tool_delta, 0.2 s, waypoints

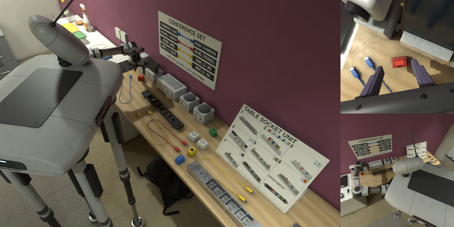R -221 916 1447, 9 94 32, 96 1 -29, 58. Base. Camera 1007, 0 68 73, 100 0 0

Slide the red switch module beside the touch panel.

R495502520500501500500
